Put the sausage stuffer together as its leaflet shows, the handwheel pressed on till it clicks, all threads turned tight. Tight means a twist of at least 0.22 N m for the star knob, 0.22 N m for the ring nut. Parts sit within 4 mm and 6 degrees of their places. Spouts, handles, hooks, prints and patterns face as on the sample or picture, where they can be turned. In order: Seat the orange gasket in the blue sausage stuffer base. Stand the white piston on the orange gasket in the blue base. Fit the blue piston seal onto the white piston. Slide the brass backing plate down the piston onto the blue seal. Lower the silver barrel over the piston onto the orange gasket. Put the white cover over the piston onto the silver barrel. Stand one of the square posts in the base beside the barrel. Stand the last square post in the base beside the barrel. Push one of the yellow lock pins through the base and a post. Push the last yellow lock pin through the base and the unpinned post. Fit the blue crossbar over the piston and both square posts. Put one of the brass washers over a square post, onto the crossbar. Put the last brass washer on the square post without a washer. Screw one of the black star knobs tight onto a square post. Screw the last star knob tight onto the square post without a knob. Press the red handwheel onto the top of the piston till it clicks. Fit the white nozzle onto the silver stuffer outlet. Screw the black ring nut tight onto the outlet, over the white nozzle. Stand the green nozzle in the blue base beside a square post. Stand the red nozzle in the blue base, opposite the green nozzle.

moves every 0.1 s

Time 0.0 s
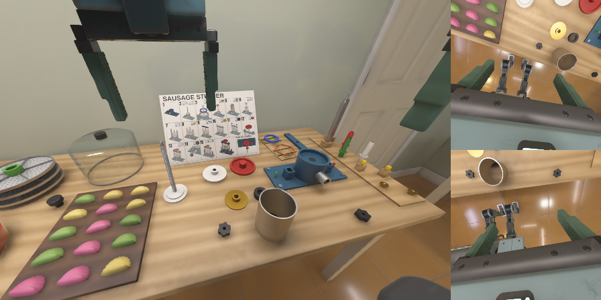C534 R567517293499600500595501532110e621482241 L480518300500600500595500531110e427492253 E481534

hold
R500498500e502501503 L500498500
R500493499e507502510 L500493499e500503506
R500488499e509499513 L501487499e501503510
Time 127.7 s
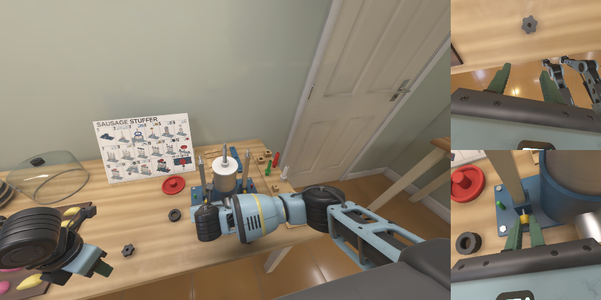C540 R480642333486572568598500521014e564590301 L417623274500600499598499480054e361539229 E488540

R498499508
R498499508
R498499508e498496503
R498499508
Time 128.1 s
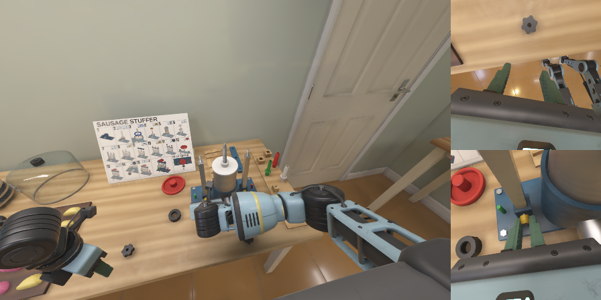C540 R480641335486572568598500521014e563589302 L417622274500600499598499480054e361539229 E488540

R498499508
R498499508
R500500500500500500500
hold
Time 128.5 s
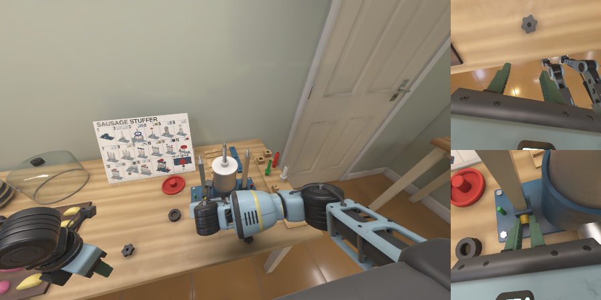C540 R479641336486572568598499521014e563589302 L417622274500600499598499480054e361539229 E488540

hold
hold
hold
hold
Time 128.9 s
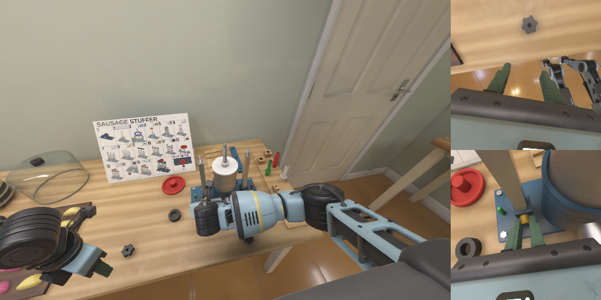C540 R480641336486572568598499521014e563589302 L417622274500600499598499480054e361539229 E488540

R500499501501500501510
hold
hold
hold
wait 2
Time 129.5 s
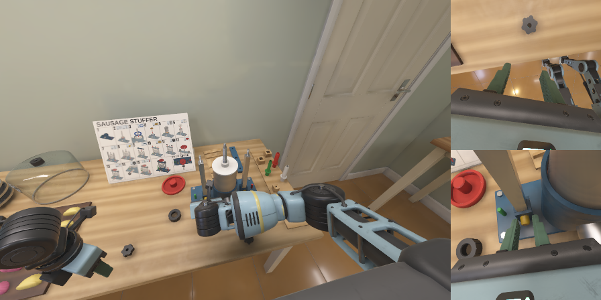C540 R480641336486571569598500521024e564589302 L417622274500600499598499480054e361539229 E488540

R501495495
R502489489
R505481482
R508476477498500499500
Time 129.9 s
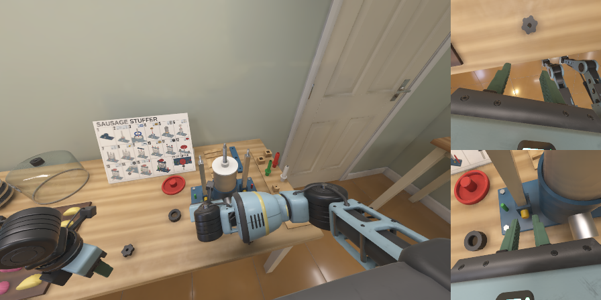C540 R481635330485571569598500521024e565589302 L417622274500600499598499480054e361539229 E488540

R516473477492500498500e512488506
R525471478486500497530e519484508
R536470481481500496500e528482507
R545471485478501495500e536481504
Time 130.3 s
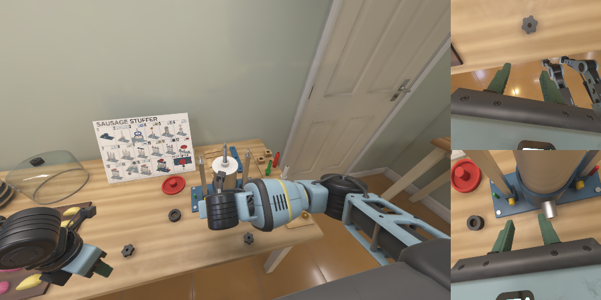C540 R494622321489585551598500521051e574583305 L417622274501600499598499480054e361539229 E488540

R551475495481501496500e544480500
R555481503486501497500e550481495
R558486509490502498500e553483489
R558487513492502498500e552481484
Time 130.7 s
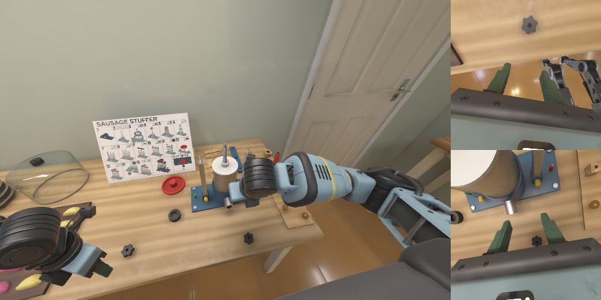C540 R518614323493594534598500519054e595574302 L417622274501600499598499480054e361539229 E488540

R558489515493502498500e550480480
R557489516493502499500e546480478
R557491519494502499500e541481477
R556491522495502499500
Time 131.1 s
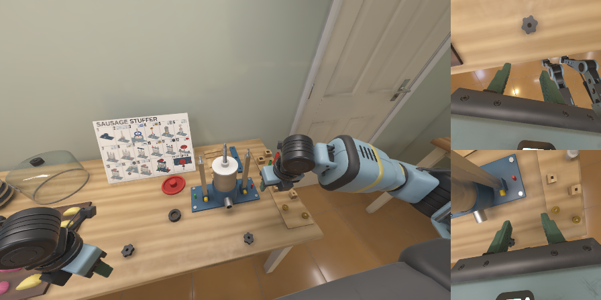C540 R543610331496597525599500516054e615566293 L417622274500600499598499480054e361539229 E488540

R553492526496502499500
R551494529497502499500
R548496530498502499500
R543497528
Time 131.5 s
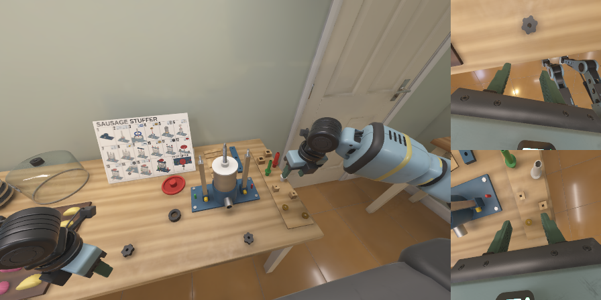C540 R564607343497598520599500514054e626560285 L417622274500600499598499480054e361539229 E488540

R531497520499501500500
R519498512
R509499506
hold
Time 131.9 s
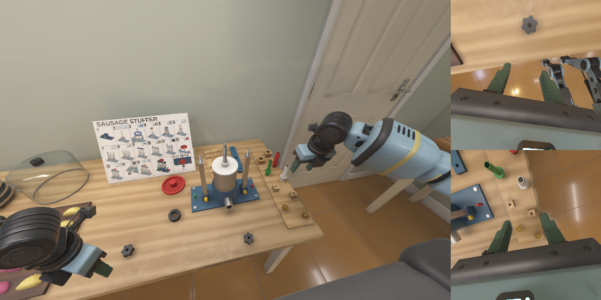C540 R572606348497598519599500513054e628559283 L417622274500600499598499480054e361539229 E488540

hold
R500500500
B501500501
B507499510
B518498527
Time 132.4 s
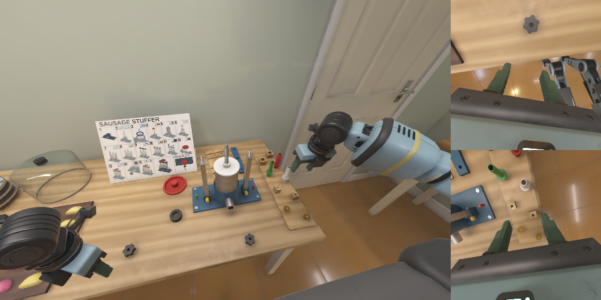C540 R572606348497598520599500513054e628559282 L417622274500600499598499480054e361540230 E488540

B529498544
B537498556
B540498559
B538498556
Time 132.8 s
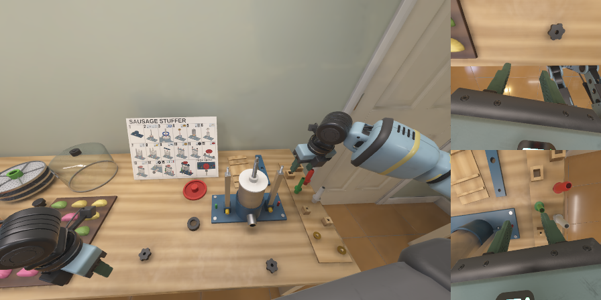C540 R572607348497598519599500513054e629559277 L417622274500600499598499480054e361539229 E488540

B531498546
B520499530
B507500512
hold
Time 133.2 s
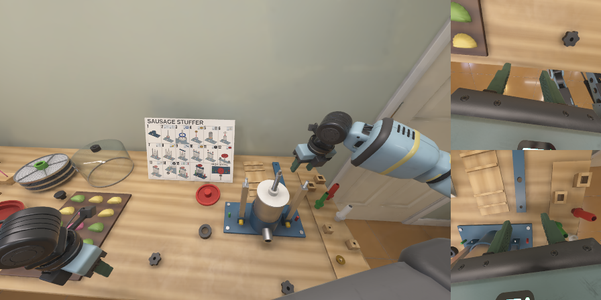C540 R572607348498598519599500513054e628559282 L417622274501600499598499480054e361539228 E488540

hold
hold
hold
hold
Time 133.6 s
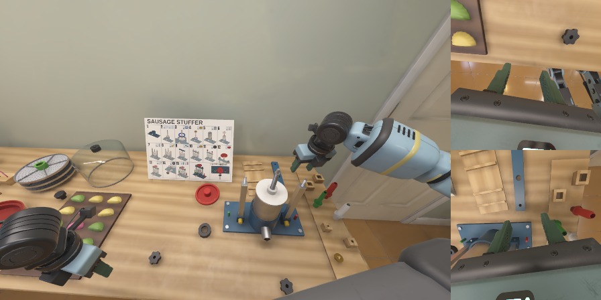C540 R572606348497598520599500513054e628559282 L417622274500600499598499480054e361539228 E488540

hold
R500501500
R498509508498502500500
R496519517496504500500
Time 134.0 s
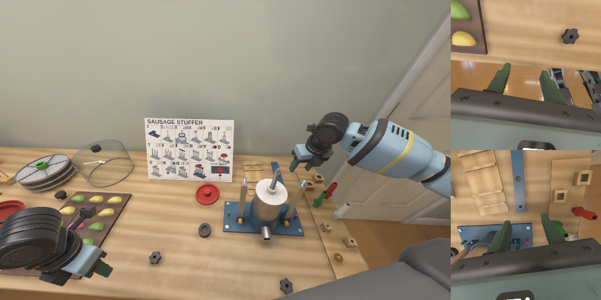C540 R571609350498598518599500511054e626560284 L417622274500600499598499480054e361539229 E488540

R494530526493505500500
R493537533492507499500
R492540536491508499500
R492538535492507500500
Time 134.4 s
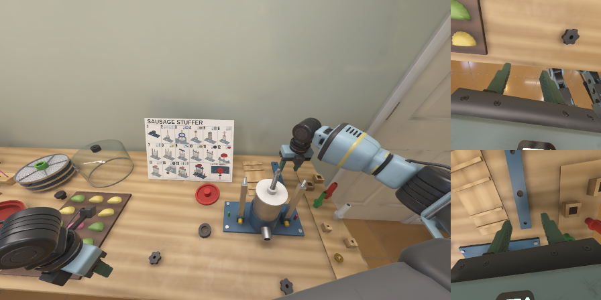C540 R568625364499600505600501500054e612567295 L417622274500600499598499480054e361539229 E488540

R493532529493506500500
R495523521495505499500
R497512512
hold
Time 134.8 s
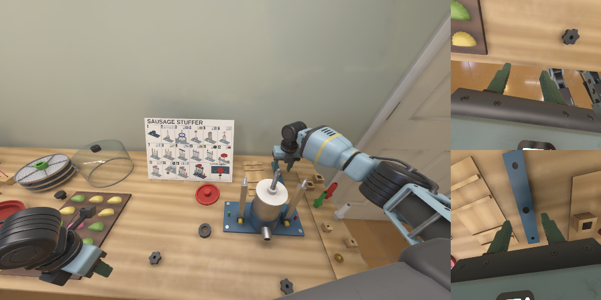C540 R566633372500600498600500495054e598571302 L417622274500600499598499480054e361539229 E488540

R501500501
hold
R500501500
R500505500
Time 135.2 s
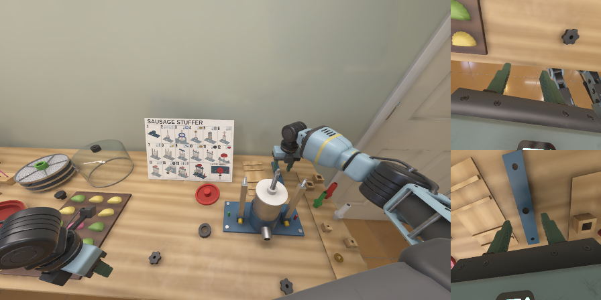C540 R566634372500600499600500495054e598571303 L417622274500600499598499480054e361539229 E488540

R500511501
R500518501
R500522501
R501524501500501500500
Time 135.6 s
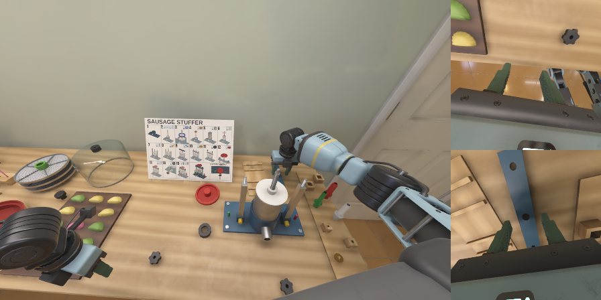C540 R566642372500600499600500495054e595574302 L417622274500600499598499480054e361539229 E488540

R500522501
R500517500
R500511500
R500505500
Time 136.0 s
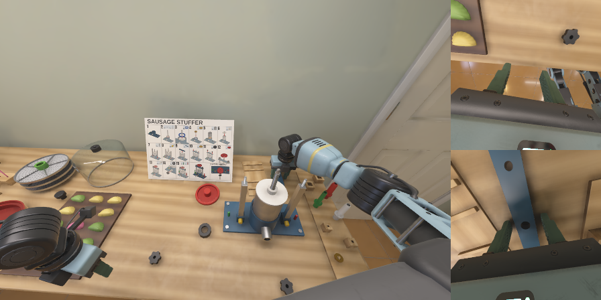C540 R566649372500600499600500494054e593577302 L417622274500600499598499480054e361539229 E488540

hold
hold
R500500500
R500500500500500500472
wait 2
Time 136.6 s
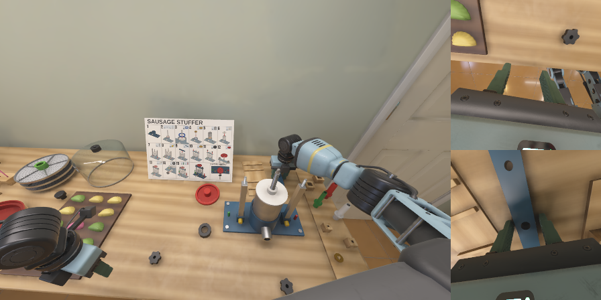C540 R566649372500600499600500494040e592577302 L417622274500600499598499480054e361539229 E488540

hold
hold
hold
hold
R500500500500500500490
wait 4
R500494500e504494501
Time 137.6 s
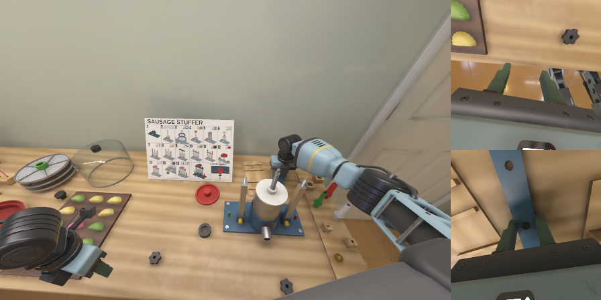C540 R566649372500600499600500494034e592577302 L417622274500600499598499480054e361539229 E488540

R499486500
R497474500500498500500
R494465498500495500500
R483458496500488500500
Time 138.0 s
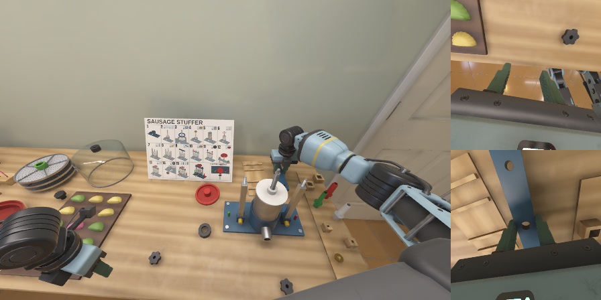C540 R564636372500600499600500500034e596572303 L417622274500600499598499480054e361539229 E488540

R471456492500482500500
R465455491500478500500
R465456491499477500500
R465456491499477500500e490481509
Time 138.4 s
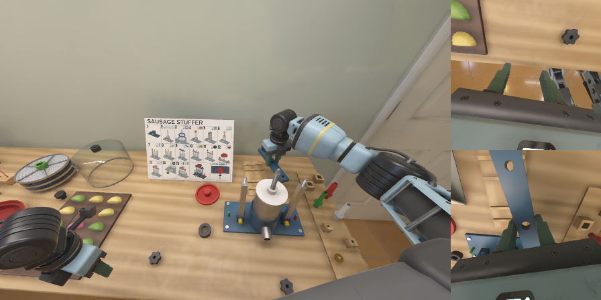C540 R550617368501600499595500533034e595566305 L417622274500600499598499480054e361539229 E488540

R465455491500477500500e488479510
R465456491500477500500e485481509
R465456491500478500500e482481509
R468459491500479500500e481481509
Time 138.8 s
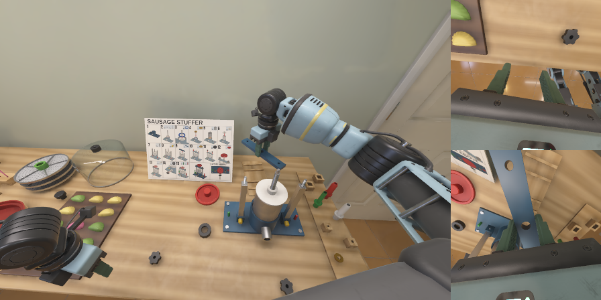C540 R535598364501600499578500563034e588557310 L417622274500600499598499480054e361539229 E488540

R471464492499481500500
R479474495499486500500
R487483497500492500500
R494492499
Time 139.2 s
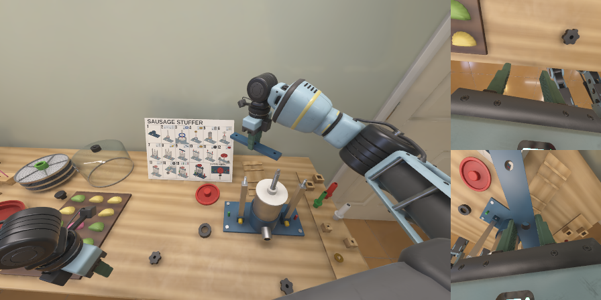C540 R526588362501600499565500576034e582552312 L417622274500600499598499480054e361539229 E488540

R499497499500499501500
hold
R500499500500500500500
B499500499
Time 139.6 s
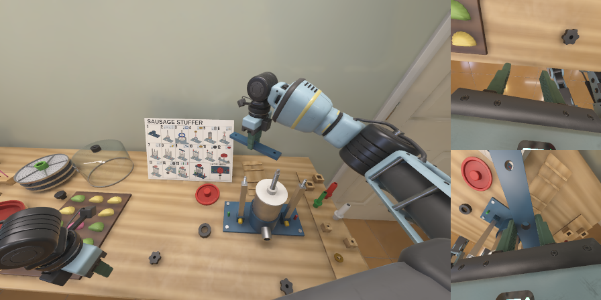C540 R526588362500600499565501576034e582552312 L417622274500600499598499480054e361539229 E488540

B496497490
B490492473
B483487455
B478483444
